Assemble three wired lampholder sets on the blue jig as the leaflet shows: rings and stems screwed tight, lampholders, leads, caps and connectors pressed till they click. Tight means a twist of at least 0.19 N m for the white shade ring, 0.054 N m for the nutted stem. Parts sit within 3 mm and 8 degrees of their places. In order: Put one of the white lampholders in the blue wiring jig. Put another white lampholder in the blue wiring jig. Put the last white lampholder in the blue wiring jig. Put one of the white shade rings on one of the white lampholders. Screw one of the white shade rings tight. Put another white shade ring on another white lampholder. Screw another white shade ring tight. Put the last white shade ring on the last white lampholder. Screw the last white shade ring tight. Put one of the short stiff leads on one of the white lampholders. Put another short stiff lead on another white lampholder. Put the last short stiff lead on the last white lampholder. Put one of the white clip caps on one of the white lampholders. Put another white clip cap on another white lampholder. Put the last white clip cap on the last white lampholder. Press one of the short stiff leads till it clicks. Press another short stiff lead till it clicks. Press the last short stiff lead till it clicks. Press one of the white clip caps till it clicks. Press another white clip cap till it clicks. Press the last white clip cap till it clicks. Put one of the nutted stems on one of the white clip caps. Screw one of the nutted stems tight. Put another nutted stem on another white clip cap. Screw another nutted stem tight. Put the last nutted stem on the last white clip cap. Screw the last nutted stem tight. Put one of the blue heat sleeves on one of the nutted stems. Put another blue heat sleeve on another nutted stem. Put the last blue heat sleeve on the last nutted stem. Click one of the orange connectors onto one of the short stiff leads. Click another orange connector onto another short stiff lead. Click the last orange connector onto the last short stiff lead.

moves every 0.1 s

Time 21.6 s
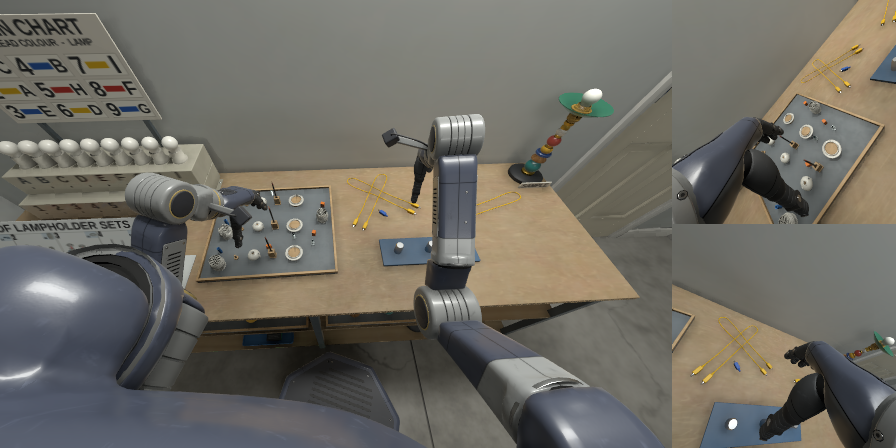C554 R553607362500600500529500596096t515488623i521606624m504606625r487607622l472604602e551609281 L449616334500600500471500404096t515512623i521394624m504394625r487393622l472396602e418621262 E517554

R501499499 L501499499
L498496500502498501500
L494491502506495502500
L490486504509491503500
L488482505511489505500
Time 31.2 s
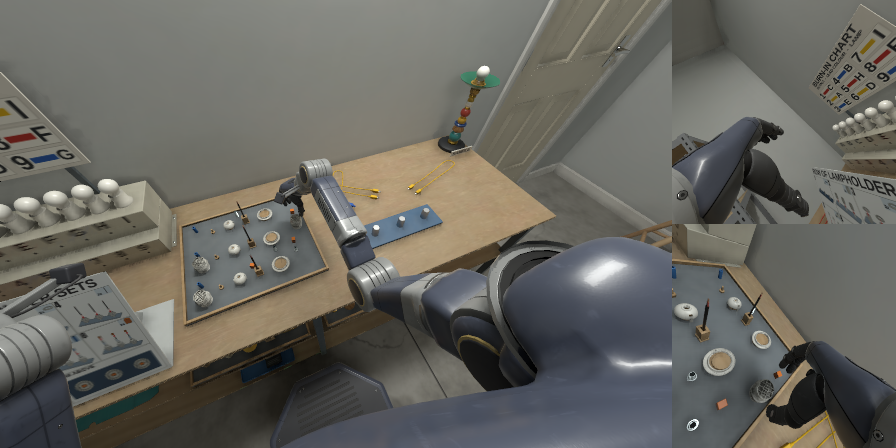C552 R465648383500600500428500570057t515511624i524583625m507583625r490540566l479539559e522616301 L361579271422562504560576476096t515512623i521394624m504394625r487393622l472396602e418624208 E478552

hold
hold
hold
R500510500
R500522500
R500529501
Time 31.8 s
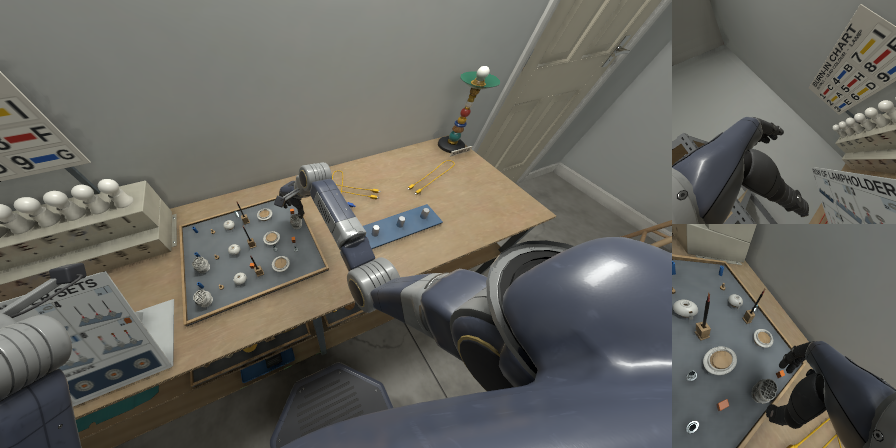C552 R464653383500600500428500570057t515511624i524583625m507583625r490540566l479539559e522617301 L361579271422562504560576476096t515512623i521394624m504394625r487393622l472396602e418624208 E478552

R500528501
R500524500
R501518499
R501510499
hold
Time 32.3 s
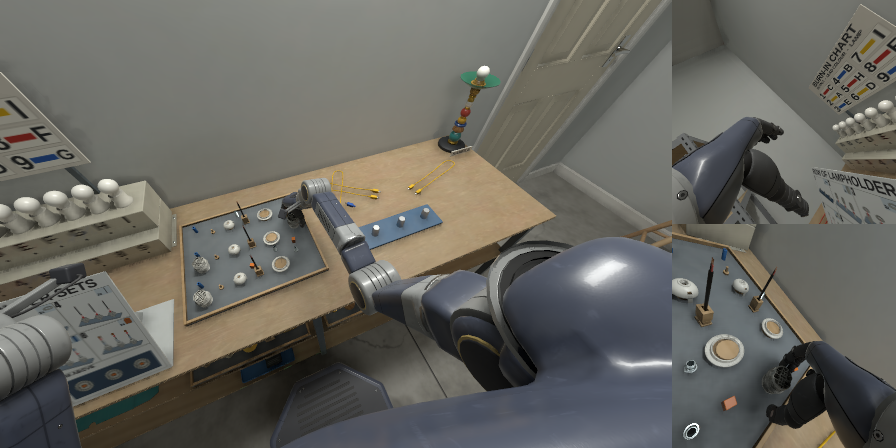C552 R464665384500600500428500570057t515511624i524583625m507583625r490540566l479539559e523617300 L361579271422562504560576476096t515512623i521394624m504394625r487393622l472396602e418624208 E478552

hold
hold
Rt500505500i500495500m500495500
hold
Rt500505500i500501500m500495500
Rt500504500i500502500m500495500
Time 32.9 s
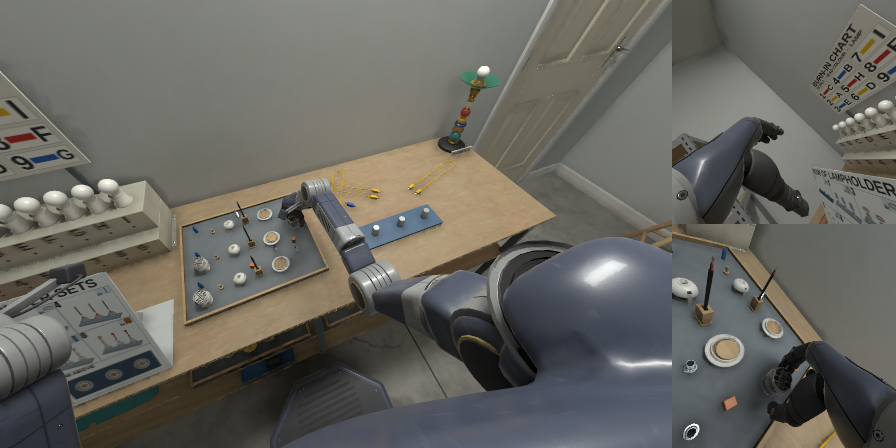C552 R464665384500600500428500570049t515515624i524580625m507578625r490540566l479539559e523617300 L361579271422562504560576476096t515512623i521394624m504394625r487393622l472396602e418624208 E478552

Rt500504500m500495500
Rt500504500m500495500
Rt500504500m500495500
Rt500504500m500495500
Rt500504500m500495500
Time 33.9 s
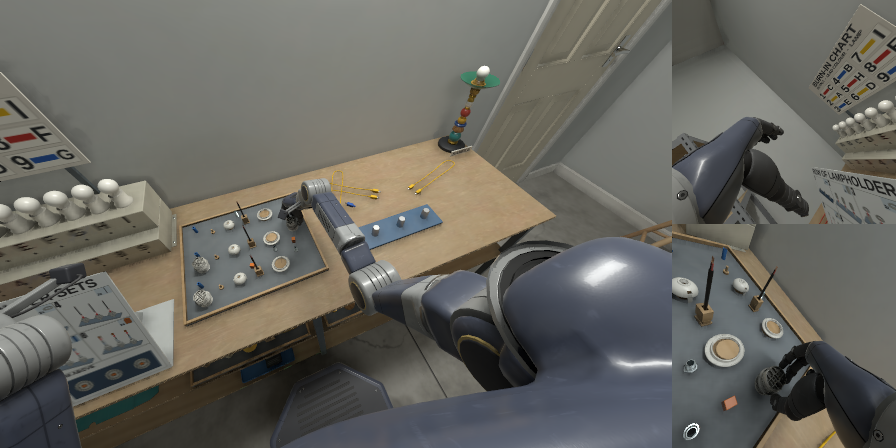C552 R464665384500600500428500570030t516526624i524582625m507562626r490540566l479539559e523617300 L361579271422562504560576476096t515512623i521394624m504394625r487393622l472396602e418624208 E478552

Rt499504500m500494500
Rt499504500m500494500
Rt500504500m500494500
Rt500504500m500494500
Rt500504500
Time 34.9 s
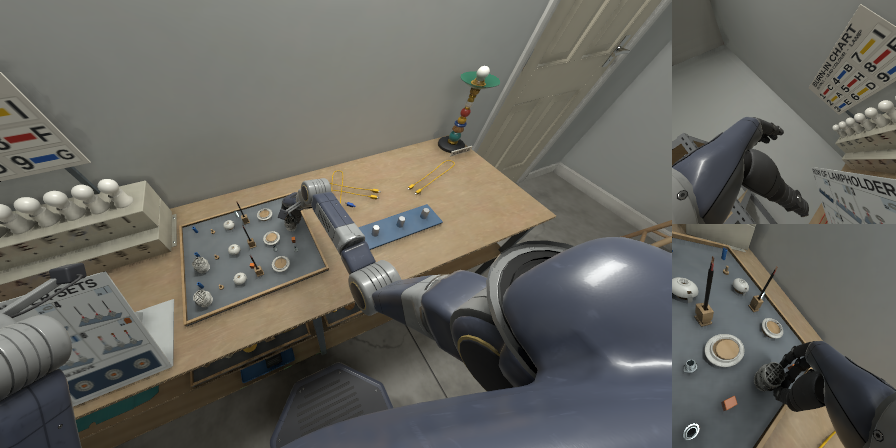C552 R464665384500600500428500570013t515538625i524582625m507550626r490540566l479539559e523617300 L361579271422562504560576476096t515512623i521394624m504394625r487393622l472396602e418624208 E478552

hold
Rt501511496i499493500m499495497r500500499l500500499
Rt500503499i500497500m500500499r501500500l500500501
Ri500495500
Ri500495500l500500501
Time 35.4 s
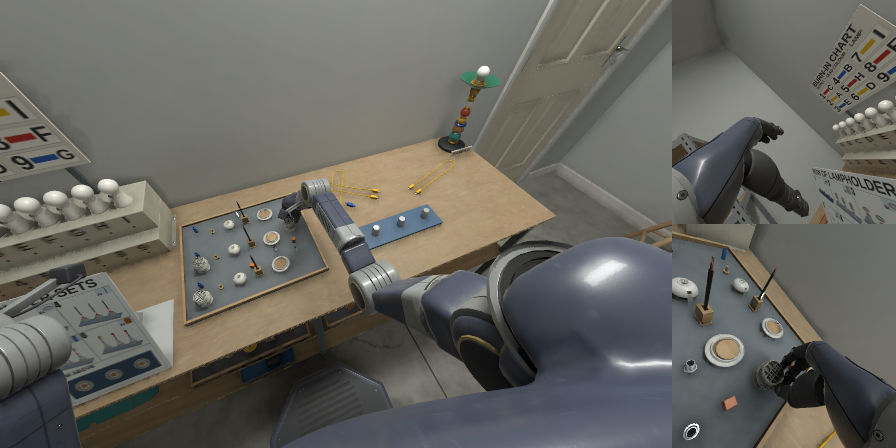C552 R464665384500600500428500570007t516542624i524578626m507551626r490540566l479539560e523617300 L361579271422562504560576476096t515512623i521394624m504394625r487393622l472396602e418624208 E478552

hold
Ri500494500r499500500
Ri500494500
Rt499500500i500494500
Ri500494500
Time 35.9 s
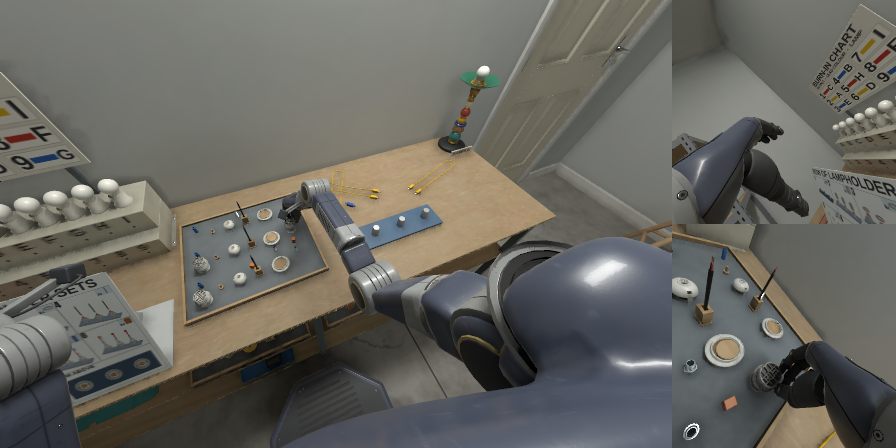C552 R464665384500600500428500570003t515542624i523569626m507552626r490540566l478539560e523617300 L361579271422562504560576476096t515512623i521394624m504394625r487393622l472396602e418624208 E478552

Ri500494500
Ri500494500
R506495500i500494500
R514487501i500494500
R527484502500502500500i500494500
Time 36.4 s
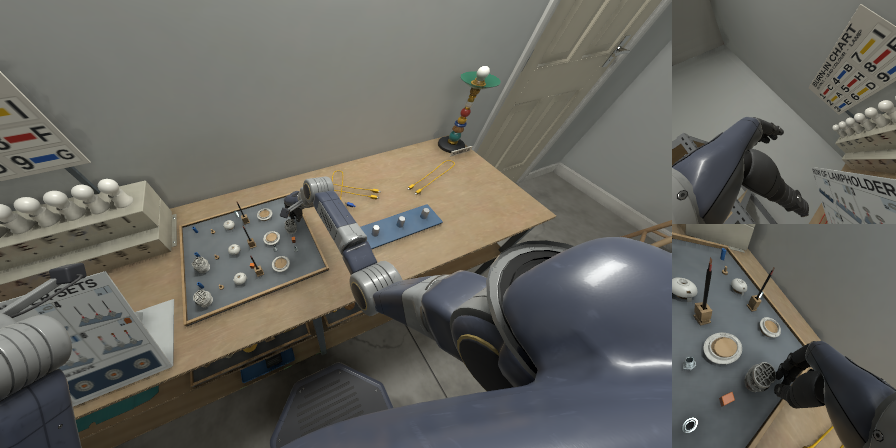C552 R467662384500600500428500570000t515542624i523560626m507552626r490540566l478539560e524618300 L361579271422562504560576476096t515512623i521394624m504394625r487393622l472396602e418624208 E478552

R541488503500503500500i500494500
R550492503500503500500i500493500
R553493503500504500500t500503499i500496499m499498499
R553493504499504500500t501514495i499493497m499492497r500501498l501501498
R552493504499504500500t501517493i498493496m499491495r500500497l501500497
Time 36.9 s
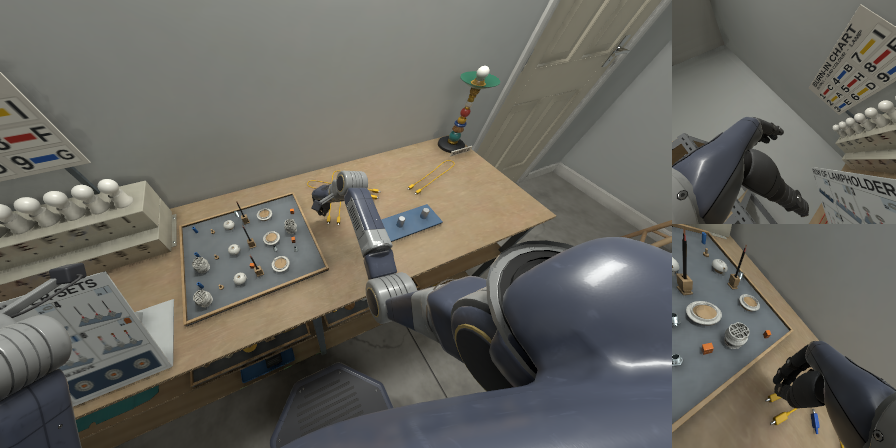C552 R492657387500600500433500574000t515543624i524552625m506551625r490540566l479539560e532622296 L361579271422562504560576476096t515512623i521394624m504394625r487393622l472396602e418624208 E478552

R553493504500504500500t500507498i499498499m500496498l501501497
R553493504500503500500t500503499i499500500m499498499r500500497l501500497
R553493504500503499500m499498499r500500497
R552493504500504499500t500503499i500499500m499499500l500500498
R552493504500504500500m500498499r500501498l500501499
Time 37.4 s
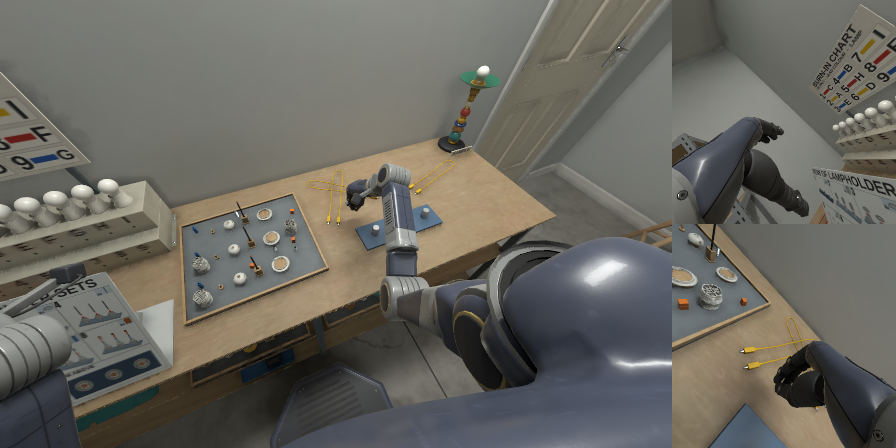C552 R520654389500600500438500579000t516544624i523553625m506551625r490540561l479539555e539623296 L361579271422562504560576476096t515512623i521394624m504394625r487393622l472396602e418624208 E478552

R552492504500504500500l500501499
R552492504500504500500m500498499
R552493503499503500500i500499499r500501500
R552493503499503500500
R552493504500504500500
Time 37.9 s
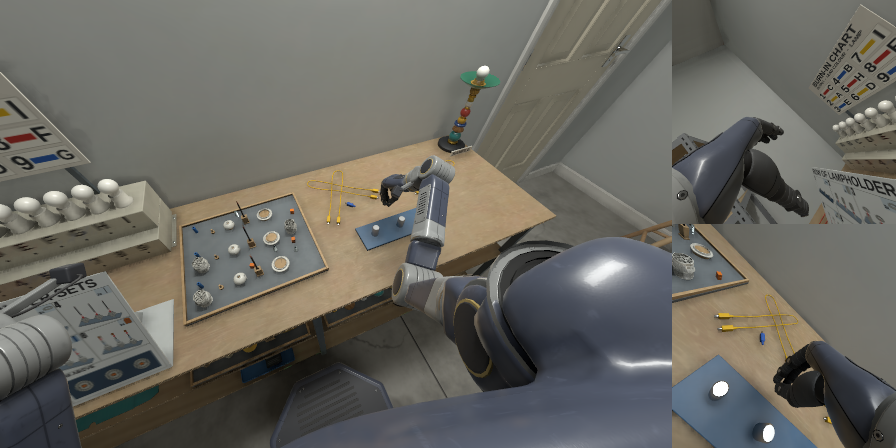C552 R549650392500600500444500583000t516544624i524553625m506551625r490541560l479540554e546621302 L361579271422562504560576476096t515512623i521394624m504394625r487393622l472396602e418624208 E478552

R553493504500504499500
R552493503500504499500
R551493503500504500500
R549493503500503500500
R540497503500503500500
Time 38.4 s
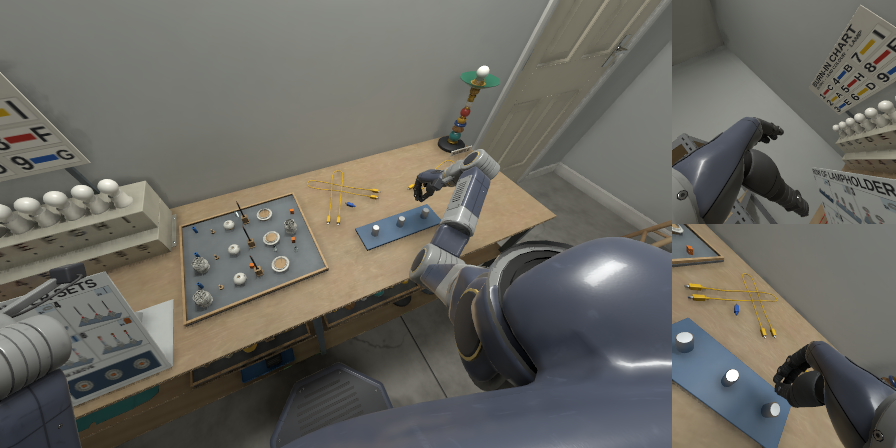C552 R577647395500600500450500587000t516544624i524554625m506551625r490541560l479540554e557614309 L361579271422562504560577476096t515512623i521394624m504394625r487393622l472396602e418624208 E478552

R526504501
R513507500501501499500
R505503500
hold
hold
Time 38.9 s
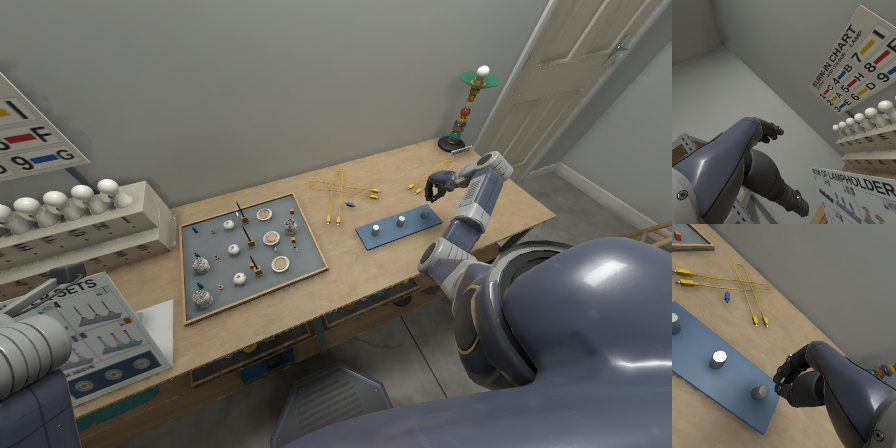C552 R584649395500600500452500588000t516544624i524554625m506551625r490541560l479540554e560612311 L361579271422562504560576476096t515512623i521394624m504394625r487393622l472396602e418624208 E478552

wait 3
R499499499
hold
R499499499
hold
hold
R485500497t500502499m500499499
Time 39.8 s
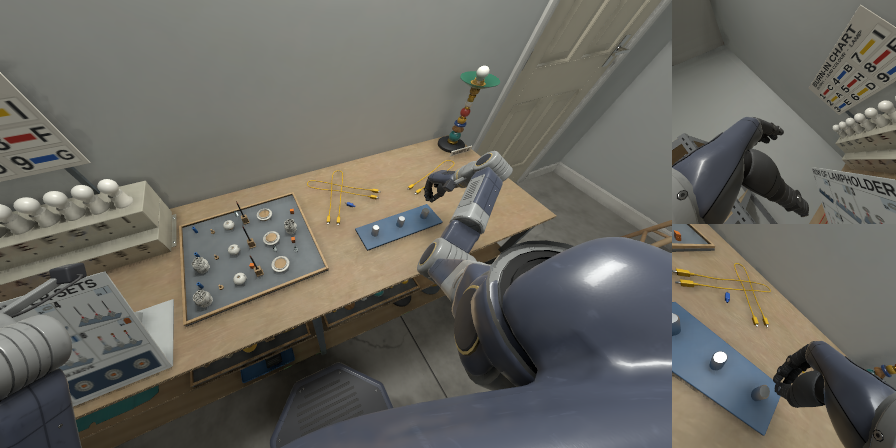C552 R584649395500600500452500587000t516544624i524554625m506551625r490541560l479540554e560612311 L361579271422562504560577476096t515512623i521394624m504394625r487393622l472396602e418624208 E478552

R470501495500501500500t500494501i500506501m500507501r500500502l500500501
R458502493t499478501i501518501m500519501l501498503e475514487
R452502493500502500500t499470501i500522501m500528501
R449503492t499474499i500522499m500521499r500500502l500498503
R448503492500502500500t500485499i499514499m500515499r500500502l500500502
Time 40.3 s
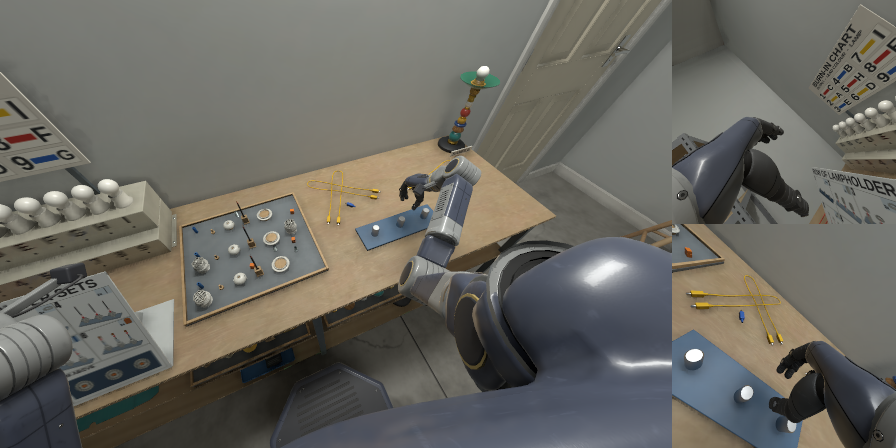C552 R562650392500600500454500589043t515517625i524575626m506576626r490541563l479538557e549620303 L361579271422562504560576476096t515512623i521394624m504394625r487393622l472396602e418624208 E478552

R448503492
R449503493500501501500r500500502l500501501
R449503493500502501500
R449503493r500499501
R448503492500501500500r500499501
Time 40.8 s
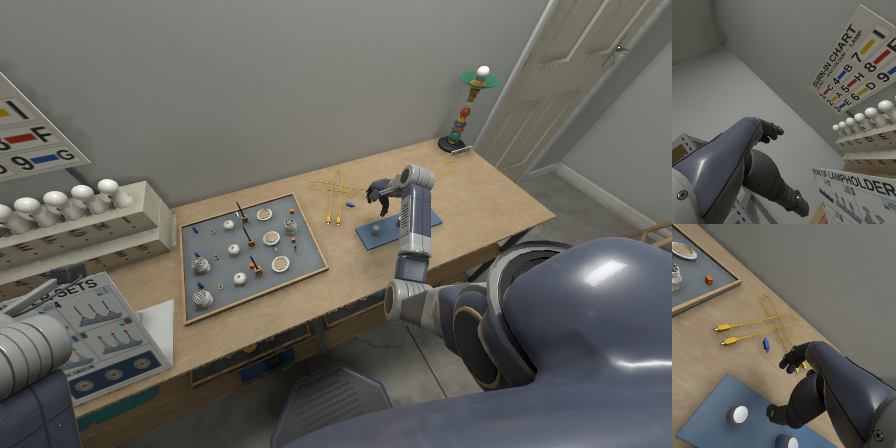C552 R533652388500600500457500590057t515511624i524582625m506583626r490541565l478539559e540625293 L361579271422562504560576476096t515512623i521394624m504394625r487393622l472396602e418624208 E478552

R449503492500502500500
R449503493
R449503493500501500500
R449503493500501501500
R449503492500502501500
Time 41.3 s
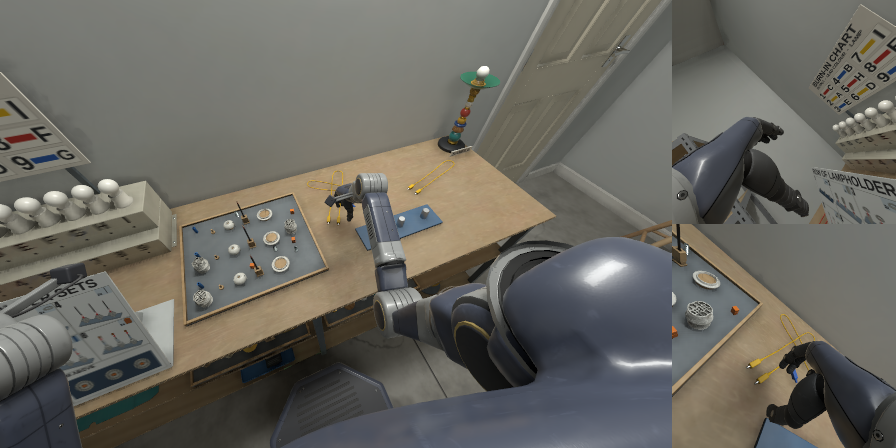C552 R505654384500600500459500591057t515511624i524582625m506583626r490540566l479539559e534626290 L361579271422562504560576476096t515512623i521394624m504394625r487393622l472396602e418624208 E478552

R449502492500502500500
R449502493
R449502493500501500500
R450503492500502500500
R452503493
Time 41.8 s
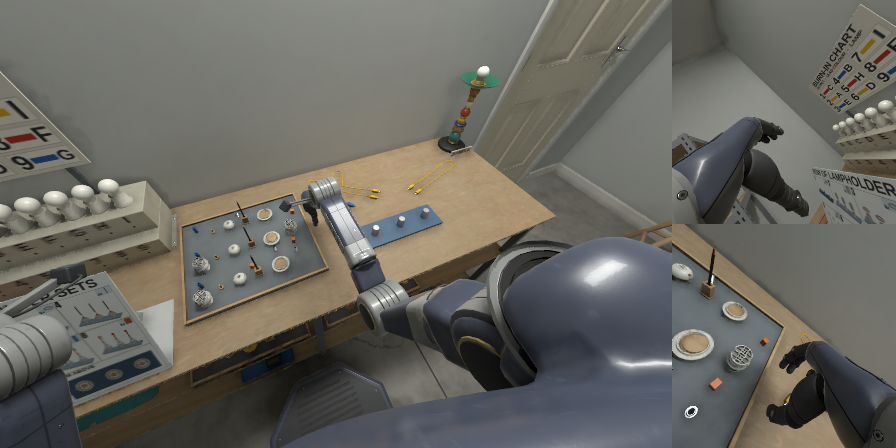C552 R477656380501600499462501593057t515511624i524582625m506583626r490540566l479539559e526623292 L361579271422562504560576476096t515512623i521394624m504394625r487393622l472396602e418624208 E478552

R455502494501501501500
R464501495500501501500
R474501496500501500500
R487500497
hold
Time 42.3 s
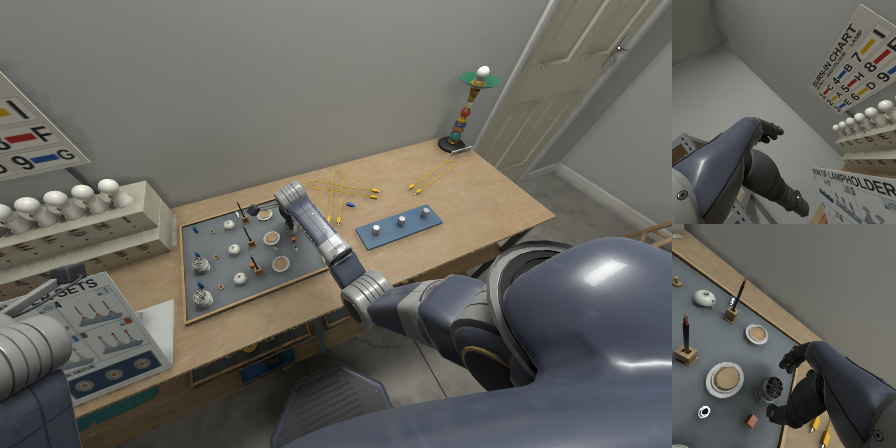C552 R460657378501600500464501593057t515511624i524582625m506583626r490540566l479539559e519619294 L361579271422562504560576476096t515512623i521394624m504394625r487393622l472396602e419624208 E478552

R501500499500500501500
hold
R502501500
R502508500
R502516500
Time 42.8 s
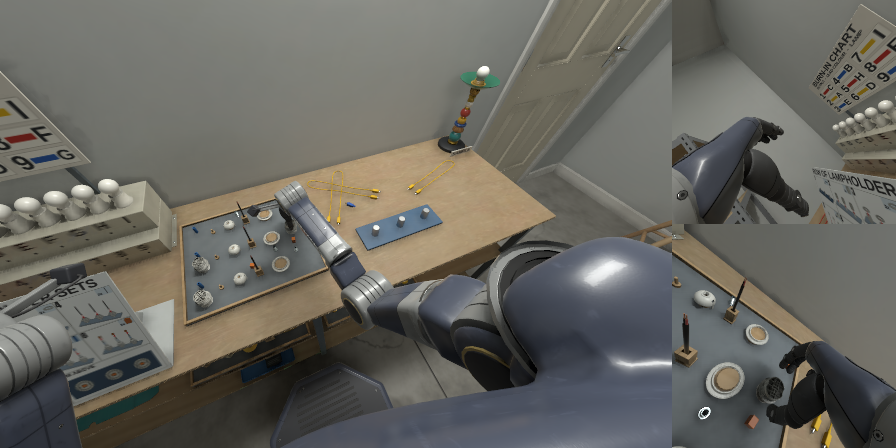C552 R459658378500600500464500593057t515511624i524582625m506583626r490540566l479539559e519619294 L361579271422562504560576476096t515512623i521394624m504394625r487393622l472396602e419624208 E478552

R502518500
R502515500
R502508500
hold
hold
hold
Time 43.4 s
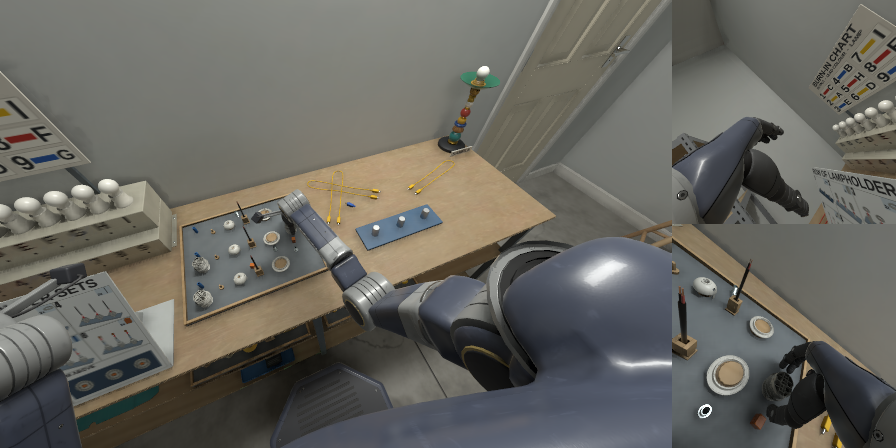C552 R460665378500600500464500593057t515511624i524582625m506583626r490540566l479539559e520620294 L361579271422562504560576476096t515512623i521394624m504394625r487393622l472396602e419624208 E478552

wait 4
Rt500505500i500495500m500495500
hold
Rt500505500i500495500m500495500
Rt500504500i500495500m500495500
Rt500504500i500495500m500495500
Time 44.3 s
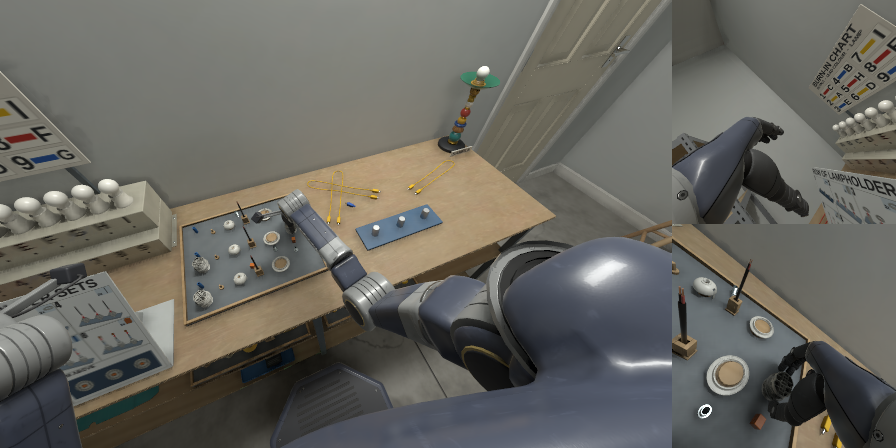C552 R460665378500600500464500593044t515517624i524575625m506576626r490540566l479539559e520620294 L361579271422562504560576476096t515512623i521394624m504394625r487393622l472396602e419624208 E478552

Rt500504500i500495500m500495500
Rt500504500i500495500m500494500
Rt500504500i500496500m500495500
Rt500504500i500495500m500494500
Rt499500500i501500500m500499500
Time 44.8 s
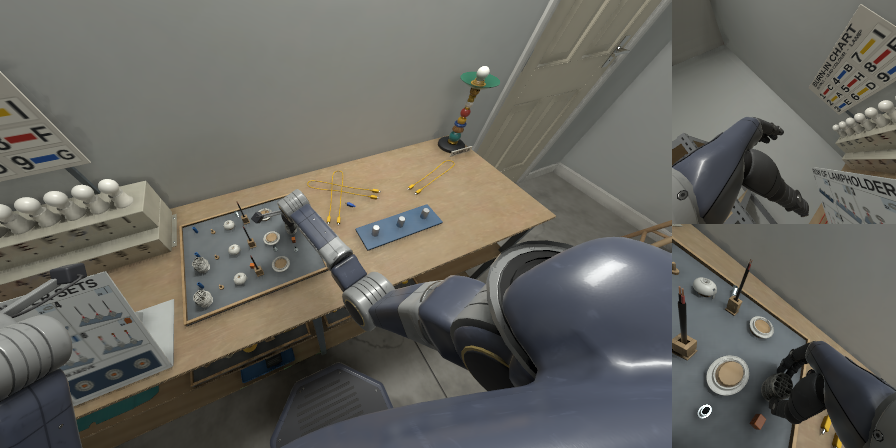C552 R460665378500600500464500593034t515520625i524569626m506569626r490540566l479539559e520620294 L361579271422562504560576476096t515512623i521394624m504394625r487393622l472396602e419624208 E478552

R502500500t500511498i500496499m500495498r500500499l500500499
Rt502522495i499491498m500490496r500500497l501500497
Rt503530491i498487496m500486494
R501499499t503528491r500500497
R506495500t503529491i498486496m499483494r500500497l501500498
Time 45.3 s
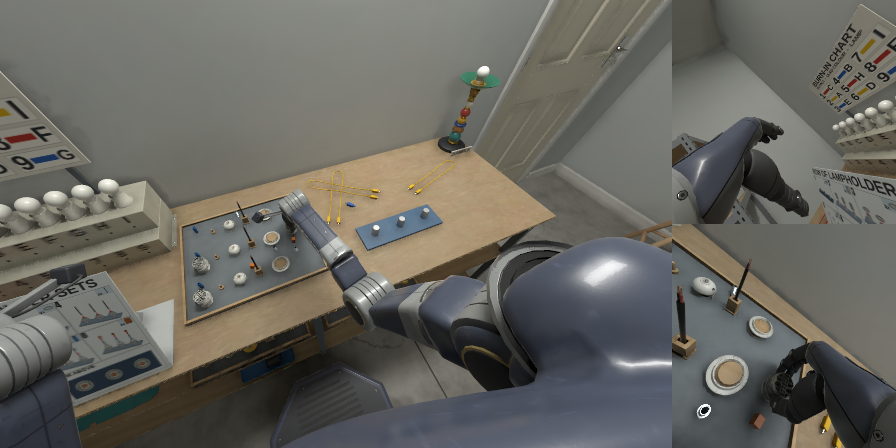C552 R460665378500600500464500593031t515523624i524568625m506570626r490540562l479539556e520620294 L361579271422562504560576476096t515512623i521394624m504394625r487393622l472396602e419624208 E478552

R515487501t502525493i498488497m499485494l501500498
R529484503500499501500t502519495i498490498m500487495r500500497l500500498
R543488504r500500497l500500498
R552492506500499500500t502521495m500486495l500500498
R554493506500498500500t502520495m500487495r500501498l500501498
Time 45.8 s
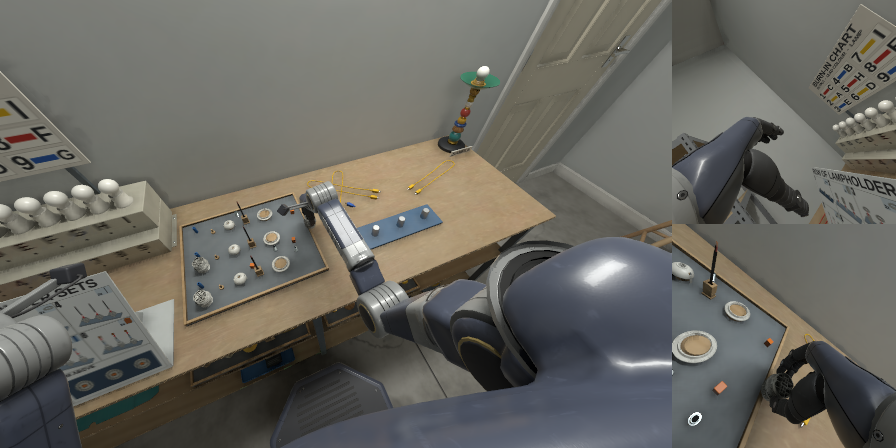C552 R480659381499600500462500593032t515522624i524568625m506570626r491540559l479539553e527624291 L361579271422562504560576476096t515512623i521394624m504394625r487393622l472396602e418624208 E478552

R554493507500498500500
R555493506500498500500r499501498l500501499
R555493506
R554493506500498500500
R554493506r500502499l500501499
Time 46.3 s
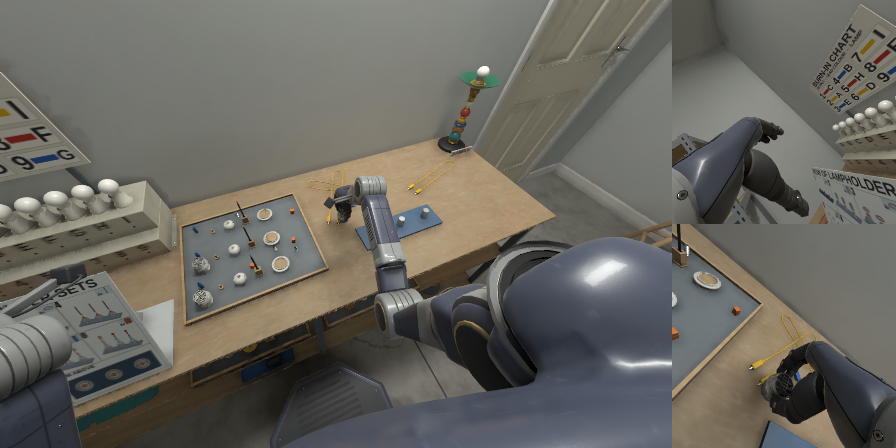C552 R510655385499600500459499591032t515522624i524568625m506569626r490541557l479541552e536626289 L361579271422562504560576476096t515512623i521394624m504394625r487393622l472396602e418624208 E478552

R554493507500499499500
R554492507500499499500
R554492506500498500500
R554493506499498500500
R554493506
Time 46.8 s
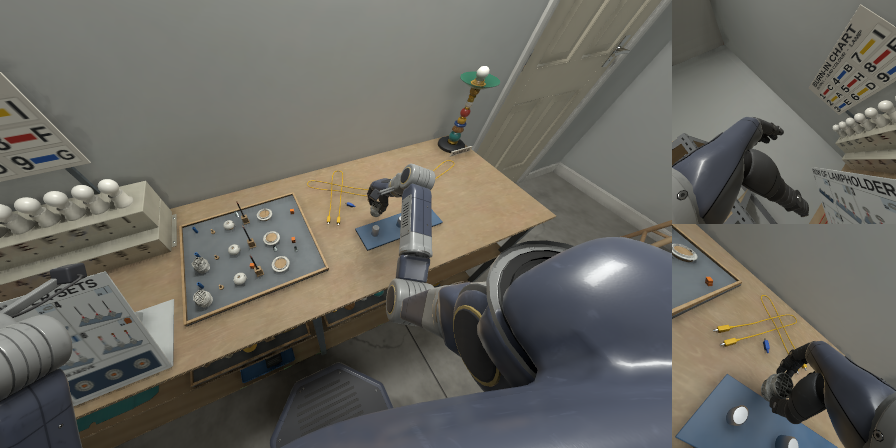C552 R539651389500600500456500590032t515522624i524568625m506569626r490543556l478541551e542625294 L361579271422562504560576476096t515512623i521394624m504394625r487393622l472396602e418624208 E478552

R554493506500499500500
R554493506500498500500
R554492506500498500500t502522494
R554492506t502525493i499489497m499485494
R552493506501499500500t503527492i499487497m499484494
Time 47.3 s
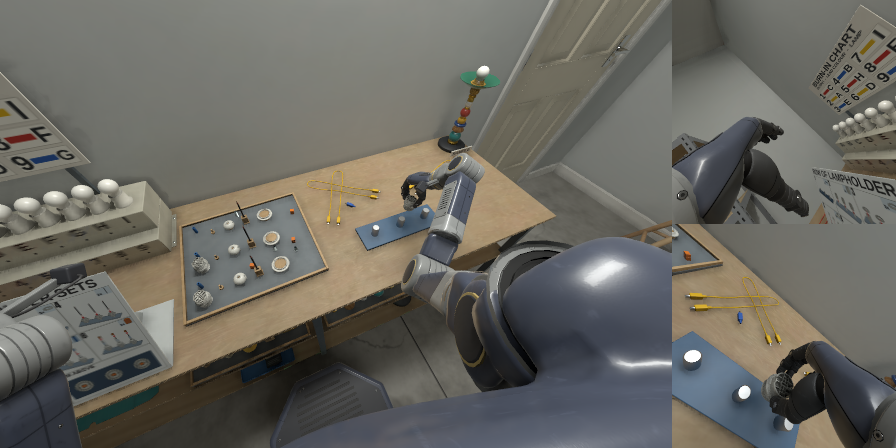C552 R568648393499600500454500589031t515522624i524568625m506570626r490543556l478541551e551619304 L361579271422562504560577476096t515512623i521394624m504394625r487393622l472396602e418624208 E478552

R550493506500498499500t503528491i498487496m500483493
R542497504m500483493
R528504502
R515507501501500500500
Rt502521495i499491498m500487495
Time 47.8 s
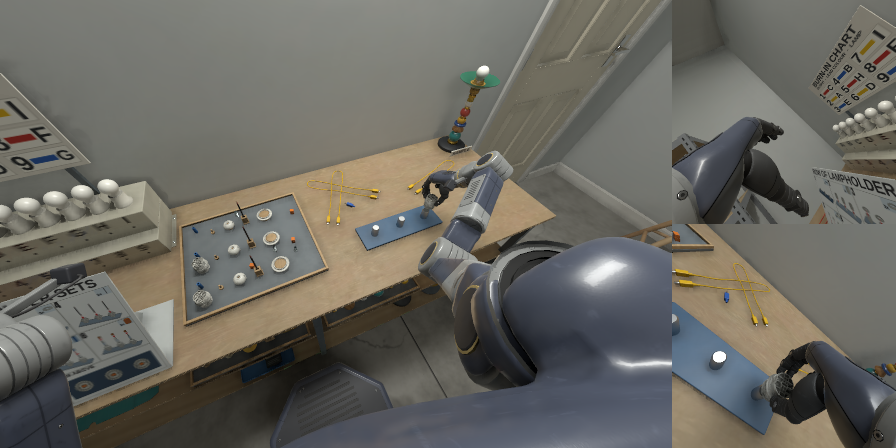C552 R585649396499600500452500588031t515523624i524568625m506569626r490543556l478541551e561612311 L361579271422562504560577476096t515512623i521394624m504394625r487393622l472396602e418624208 E478552

Rt502520495
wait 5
R499499499
hold
hold
hold
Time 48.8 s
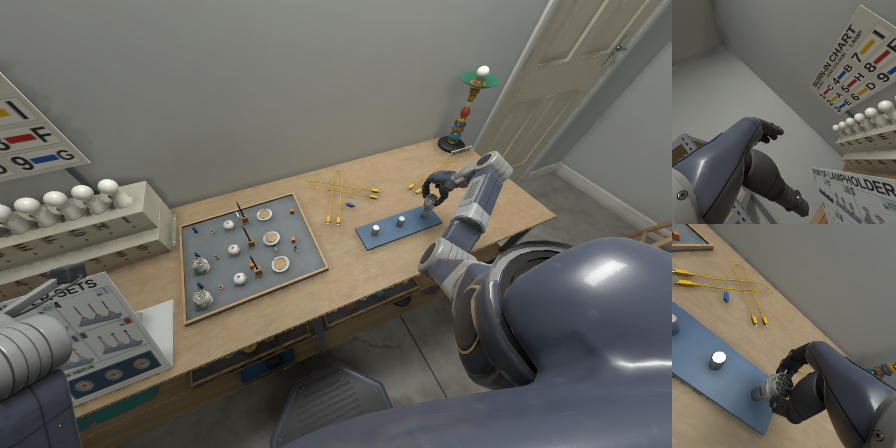C552 R584649396500600500452500588031t515522624i524568625m506569626r490543556l478541551e560612311 L361579271422562504560577476096t515512623i521394624m504394625r487393622l472396602e418624208 E478552

R499508497501501500500
R498517497502501500500
R498519498502501500500
R499516498
R500516498
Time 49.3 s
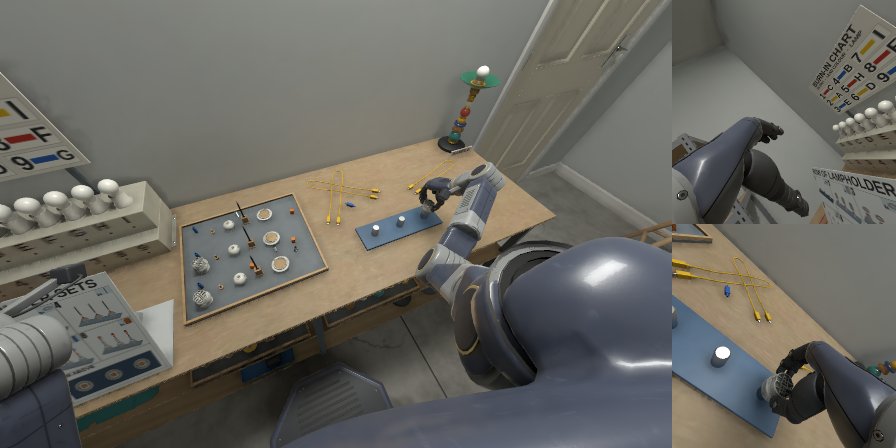C552 R583656395500600502453498588031t515522624i524568625m506569626r490543556l478541551e559615308 L361579271422562504560577476096t515512623i521394624m504394625r487393622l472396602e418624208 E478552

R500517499
R500515499
R500514498t502521495m500486495
R500515498t502524493i498489497m500485494
R500518498t502527492i498487497m500484494
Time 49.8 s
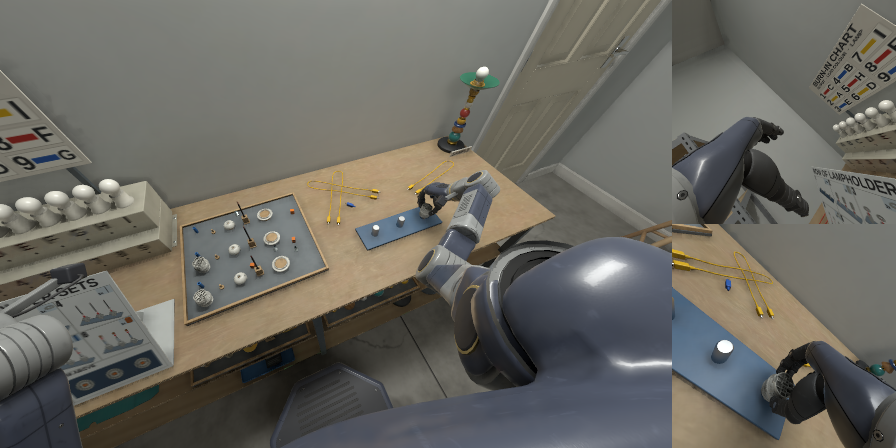C552 R584662397500600504454497589031t515522624i524568625m506569626r490543556l478541551e560615309 L361579271422562504560576476096t515512623i521394624m504394625r487393622l472396602e419624209 E478552

Rt502529491i498487496
hold
R500514497
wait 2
R500510497t501515497i499493499m500492498
R500506497t500499500i500499500m500499500
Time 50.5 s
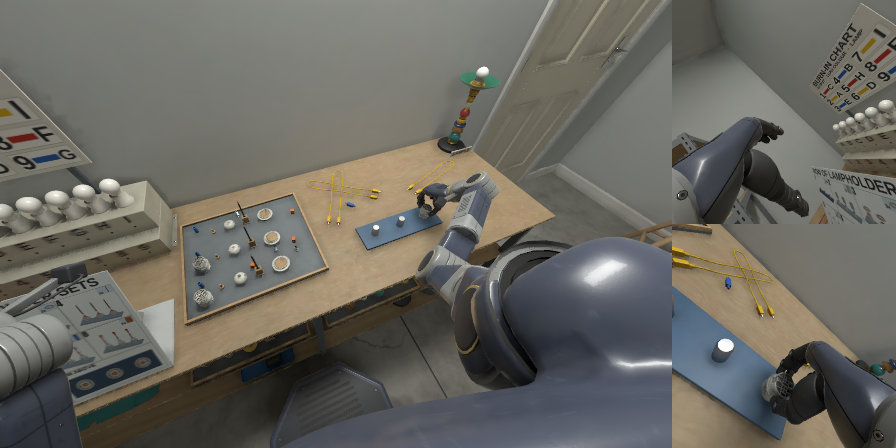C552 R584662396500600504454497589032t515522624i524568625m506569626r490543556l478541551e560615308 L361579272422562504560576476096t515512623i521394624m504394625r487393622l472396602e418624209 E478552

R500504498t500498500i500501500m500501500
R500502498t500497500i500502500m500503500
R500500497t500497500i500504500m500505500
R499497497t500493500i500509500m500510500r500499502l500499501
R491490496500499500500t500489500i499514500m500514500r500497503l501497503e492502500
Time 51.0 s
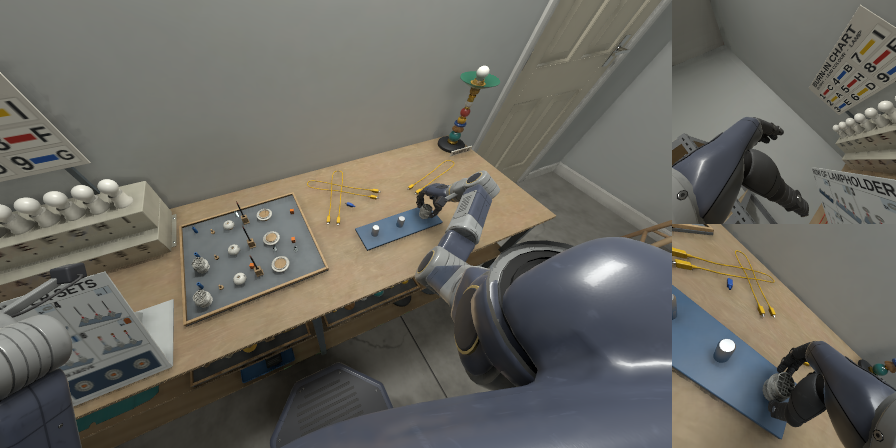C552 R583662395500600502453498588046t515515624i524575625m506577625r490542557l478541551e559616307 L361579271422562504560577476096t515512623i521394624m504394625r487393622l472396602e418624208 E478552

R480483494500497500500t500493500i499511500m500509500r500498506l501498505
R466484491500496500500t500497500i500505500r500499504
R455489488500495500500m500499500r500500503
R449492486500494500500m500499500r500500502l500500502
R448493486499493500500r500500502
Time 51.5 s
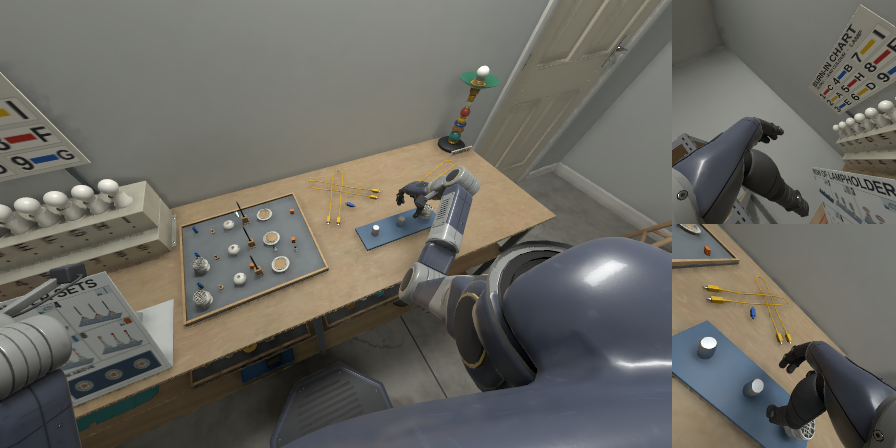C552 R561655389500600503445498584058t515510624i524583625m506583625r490540563l479539557e550621301 L361579271422562504560577476096t515512623i521394624m504394625r487393622l472396602e418624208 E478552

R448493486499493500500r500500502l500500502
R449492486500494501500r500500502l500500502
R449492486500494501500r500500502
R449493486500494500500r500500502l500500502
R449493485499494500500
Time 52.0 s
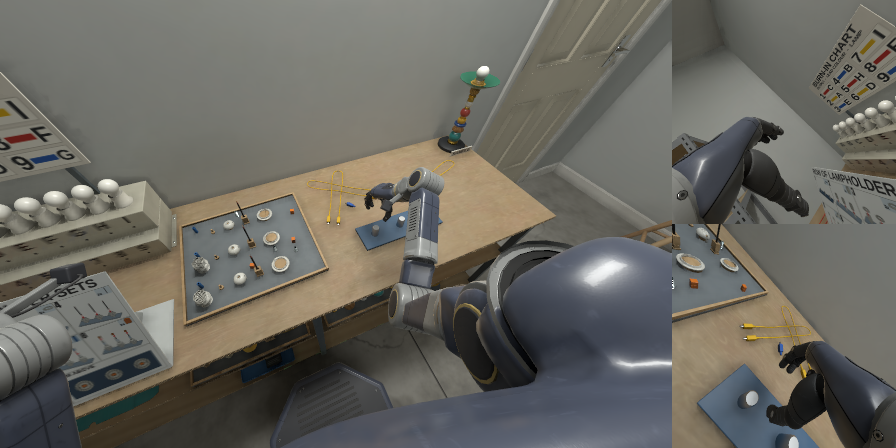C552 R533651382500600502436498577057t515510624i524583625m506583625r490540566l478539559e543626292 L361579271422562504560576476096t515512623i521394624m504394625r487393622l472396602e418624208 E478552

R449492485499493501500
R449492484500493501500
R450493483500494500500
R451493482500494500500
R451492481500494501500
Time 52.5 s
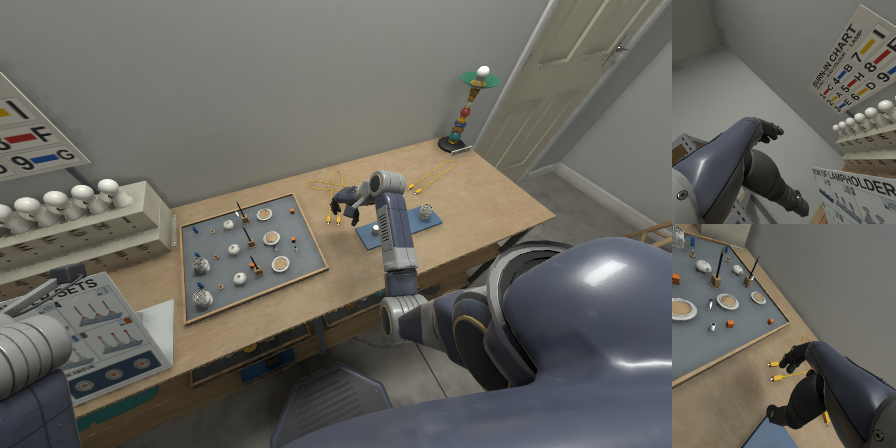C552 R505647372500600502427499569057t515510624i524583625m506583625r490540566l478539560e539627287 L361579271422562504560576476096t515512623i521394624m504394625r487393622l472396602e418624208 E478552

R451492480500494501500
R452493479499494500500
R452493478499493500500
R452492477500493500500
R453492476500494500500
